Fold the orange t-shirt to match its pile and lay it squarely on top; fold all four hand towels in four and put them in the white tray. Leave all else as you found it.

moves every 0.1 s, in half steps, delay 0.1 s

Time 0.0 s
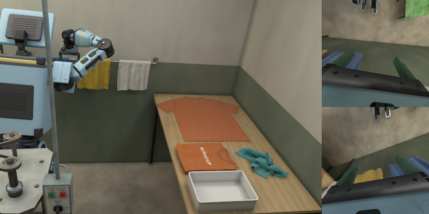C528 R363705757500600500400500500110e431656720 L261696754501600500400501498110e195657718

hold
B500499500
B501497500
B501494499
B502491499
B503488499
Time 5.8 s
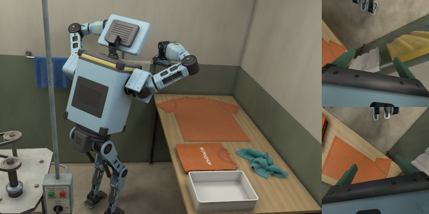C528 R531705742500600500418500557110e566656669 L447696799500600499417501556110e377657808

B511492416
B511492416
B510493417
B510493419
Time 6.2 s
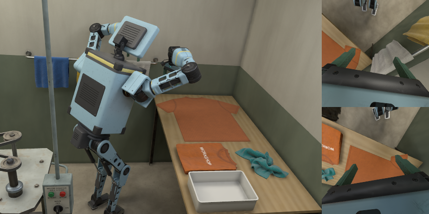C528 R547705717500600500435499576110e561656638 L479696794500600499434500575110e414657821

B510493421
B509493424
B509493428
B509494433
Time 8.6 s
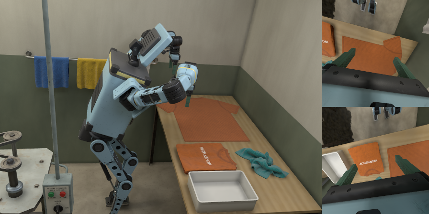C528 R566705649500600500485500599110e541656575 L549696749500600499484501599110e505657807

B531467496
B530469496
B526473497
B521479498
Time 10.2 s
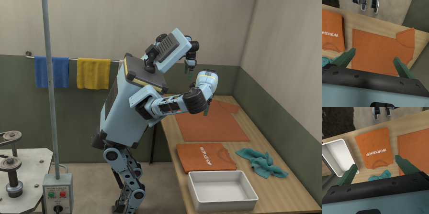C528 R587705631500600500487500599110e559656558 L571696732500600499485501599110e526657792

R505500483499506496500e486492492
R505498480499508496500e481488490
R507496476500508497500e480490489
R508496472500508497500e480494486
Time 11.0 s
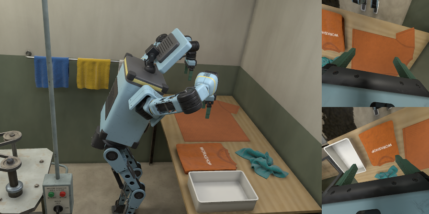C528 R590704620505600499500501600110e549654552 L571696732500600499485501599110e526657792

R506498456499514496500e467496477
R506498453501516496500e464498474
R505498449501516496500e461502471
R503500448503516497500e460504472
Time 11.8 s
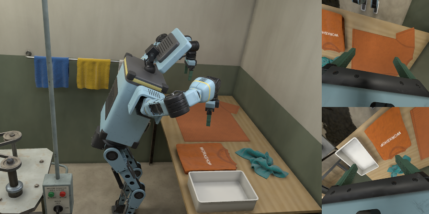C528 R591704598510599500524497597110e533656540 L571696732500600499485501599110e526657792

R495512453508516497500e458522471
R492516456510516498500e460526472
R492520459511516500500e463532472
R492522465511514500500e467536474
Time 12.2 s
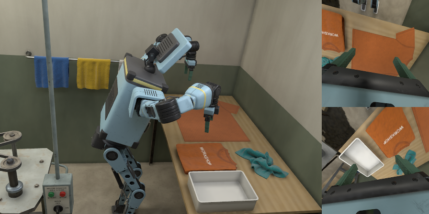C528 R590707588512599506536490593110e524662534 L571696732500600499485501599110e526657792

R492526470513512501500e468538475
R491530478514510500500e473542476
R493534485516508501500e477546478
R493534493516506501500e483548481
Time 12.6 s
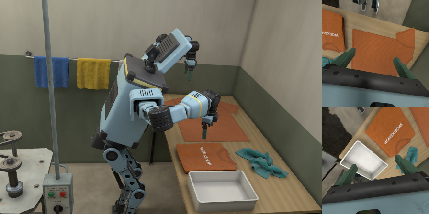C528 R588713582513598516543480588110e518672528 L571696732500600499485501599110e526657792

R494538500516504501500e490550485
R496536510516502501500e494550486
R496538518517500503500e504554490
R498536526517498503500e506552491
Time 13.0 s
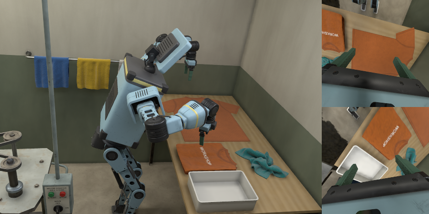C528 R587722582512595528546470584110e517683525 L571696732500600499485501599110e526657792

R499536533516494504500e514552494
R499534541514492503500e521546498
R499530547514490503500e527542501
R500528552513488501500
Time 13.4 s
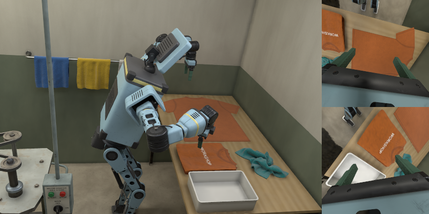C528 R587729590509592539543461581110e521693525 L571696732500600499485501599110e526657792

R498526557510488501500
R497522558510486501500e538536509
R495520559507484501500e540522511
R495516559506482500500e544510515
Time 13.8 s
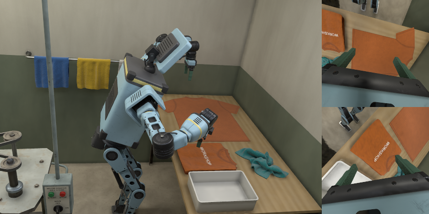C528 R586735602504588547535455582110e529701527 L571696732500600499485501599110e526657792

R493516560503482500500e546508516
R490514557501482499500e546504519
R488512555500482500500e546500519
R487510551499482499500e544494520
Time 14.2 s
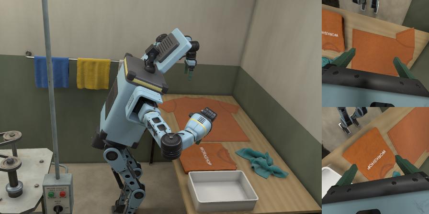C528 R585738615497588548523454585110e539702531 L571696732500600500485500599110e526657792

R487510545496482499500e543486522
R487512540494482497500e541482523
R486512534491482497500e539476521
R486512529490484496500e537474525
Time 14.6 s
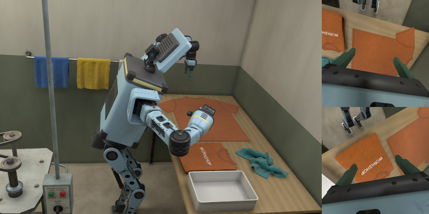C528 R582741625492589544511457590110e548698535 L571696732500600499485500599110e526657792

R488508524490484496500e533468523
R489510517489486497500e529466522
R490512510487488496500e524466521
R493510507486488495500e523460522
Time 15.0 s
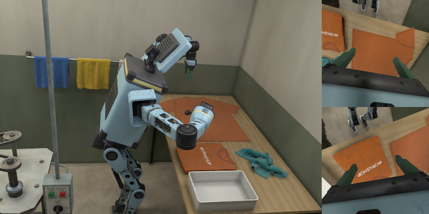C528 R580743630490593535500464593110e555691540 L571696732500600499485500599110e526657792

R493510502486490495500e519460521
R494508497486492495500e514462520
R496508493486492495500e510462515
R498506490486494495500e510460518
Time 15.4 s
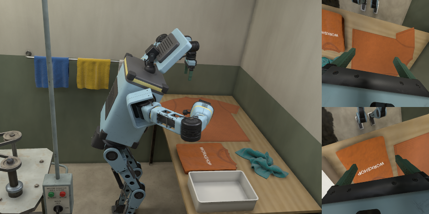C528 R578745630492597524492475596110e558682545 L571696732500600499485501599110e526657792

R500508489487494496500e507464515
R501506487487496496500e505462515 Le497496500
R504502484487498496500e500460514
R503504483487498496500e500466514
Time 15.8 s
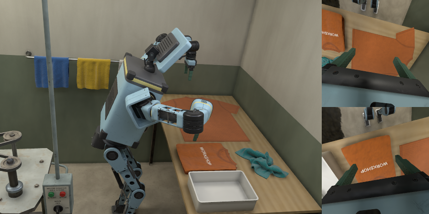C528 R579746627494599514487485598110e559674548 L571696732500600499485501599110e526657792

R503502483489498495500e497468511
R503500483490498496500e497472511
R503502483491498497500e497480509
R503500486491500497500e497478509
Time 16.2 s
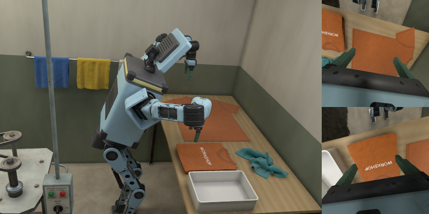C528 R579747623497600506485494599110e558668550 L571696732500600499485501599110e526657792

R503500489493500496500e497480509
R503500489494500497500e497484509
R501500490496500499500e497488506
R504498493496500499500e499490504
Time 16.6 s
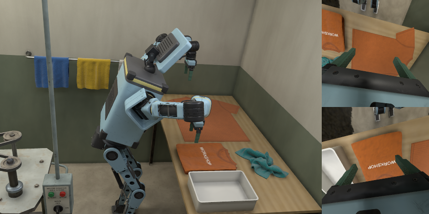C528 R580747621499600501485498599110e558665552 L571696732500600499485501599110e526657792

R501500496e500494506
hold
hold
hold
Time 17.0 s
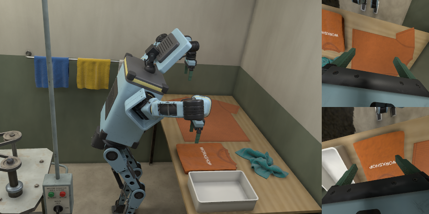C528 R580747620500600500485500599110e558664552 L571696732500600499485501599110e526657792

hold
R502500507 L493508513500498500500
R500502514500500500496e513510507 L488518527500496500496
R500502523e520516511 L482526541500494500500
R502504527500500500492e524518515 L477532550500494500496
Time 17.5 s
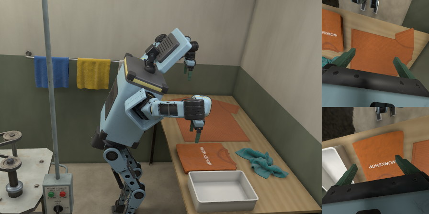C528 R580747622500600500485500599110e560666554 L569699736500600499483501599106e522660796

R502506532e529520519 L471538559500494500500
R501508537500500500488e532520525 L469544564500492500496
R499510538 L469548567500490500500
R501510540501500499496 L469546567500490500496
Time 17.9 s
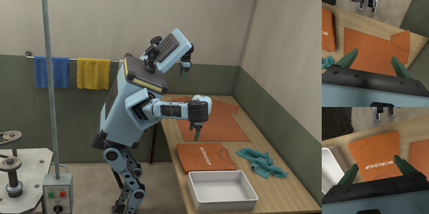C528 R580748629500600500485500599098e567669559 L563707749500600499477501597098e511670806

R499514541 L469548564500490500500
R499514541500500500496 L471548561500490500496
R501514540 L474548558500490500500
R499514538500500500496 L474550556501490501496
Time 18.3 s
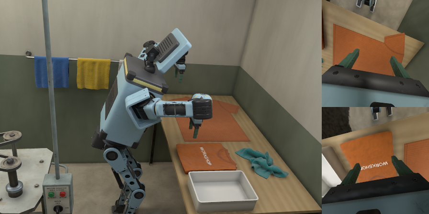C528 R581751638500600500486500599090e573669568 L556718762500600499470501595090e498682812

R499516538 L474550553501490501500
R501516540500500500496 L475548551500490500496
R499518538e521502542 L478548548500492500500
R499518538501500501496e518500542 L478550546500490500496
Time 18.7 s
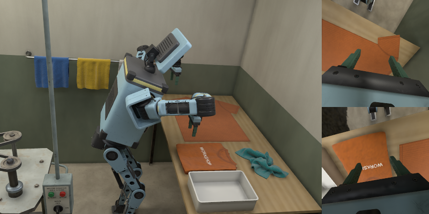C528 R581755647500600499486501599082e577670578 L551729774500600499463501593082e487692814

R499520538 L480550541500490500500
R499520538501500499496 L481548537500490500496
R499520538 L482548536500490500500
R499520538500500500496 L484550531501490499496
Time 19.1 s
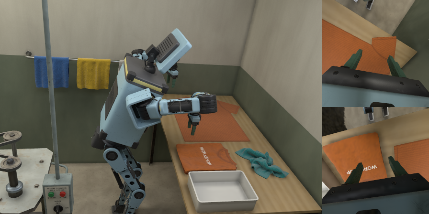C528 R580759655500600500485500599074e581672587 L546740783500600499456501590074e477699814

R499522538 L485550527501490499500
R501522537500500500496 L485550524500490500496
R499522538 L488550521500490500500
R499522538500500500497 L490550519500492500497e479518493
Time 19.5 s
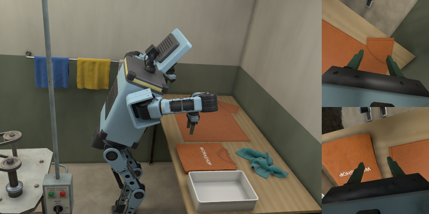C528 R581764663500600500485500599066e584675596 L543751789500600499449501586066e470703813

R498524537 L490552513500492500500
R498524537501500499497 L493550510500492500497
R498526537 L492552509500492500500
R499528538501500501496 L492550509501494499497
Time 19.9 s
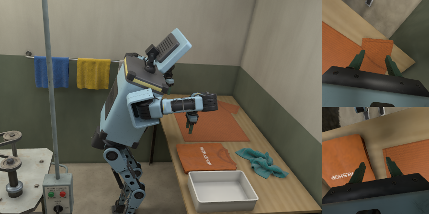C528 R580769672500600500485500599060e586679605 L541762792499600499444500583060e467705812

R498532537e504520542 L492550509501494499500
R498534537 L493552507500492500497
R498534534 L494552506499492499500
R498534534501500499495 L496550504499494499497e506490503
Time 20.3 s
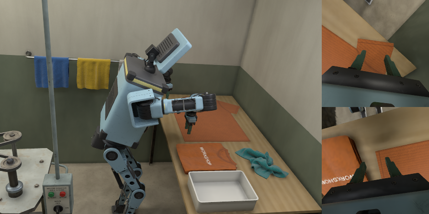C528 R580776680499600500485500599056e586685614 L539773793500600500440500580054e466705812

R498530531 L497544503500494500500
R499526527 L497538500
R499522521 L499530501500496500500
R499516516 L499522501
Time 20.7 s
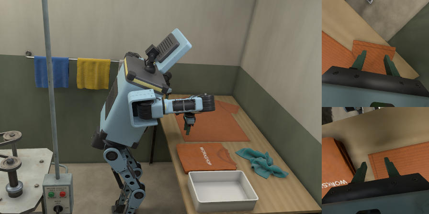C528 R580782686500600500485500599051e586689620 L539782794500600500437500578051e469704813

R499510507 L499512499
R500502503
R500500500
hold
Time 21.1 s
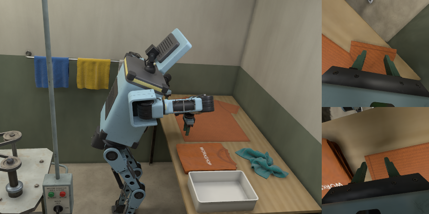C528 R579784688500600500485500599051e586690621 L539785794500600500436500577051e469703813

hold
hold
hold
L500500503
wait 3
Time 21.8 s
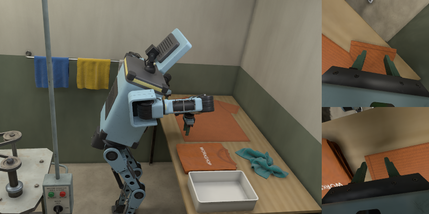C528 R579784688500600500485500599051e586690621 L539785794500600500436500577051e469703813

R500510500 L500510500
R503522500 L499522501
R503532500 L499532501e513494504
R503534500 L497534500e520492505
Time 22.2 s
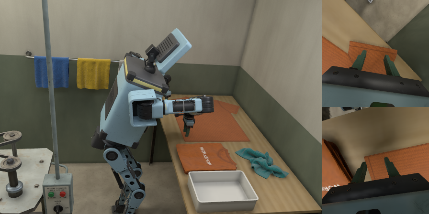C528 R580788687500600500485500599051e586693622 L538789795500600500436500577051e471703813

R501532499 L497532500e516492504
R501528499 L496526501
R501516499 L499514501
L500506500
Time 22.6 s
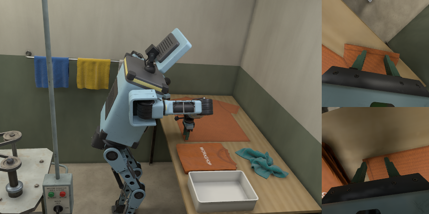C528 R580794687500600500485500599051e586697623 L538794795500600500436500577051e474702814

hold
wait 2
R500502500 L500502500
R500504500 L500504500
R500506500 L500506500
